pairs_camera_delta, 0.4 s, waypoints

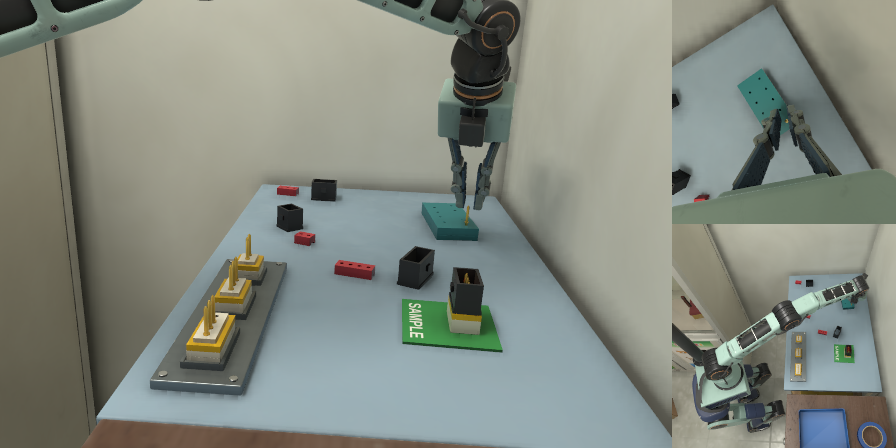R 206 -45 892, 11 71 69, 95 13 -28, 14. Base. Camera 301, 4 -95 -32

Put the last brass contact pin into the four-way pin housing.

position x=+0 y=+13 z=+4 | base forward=+0 left=+0 turn_left=+0.0
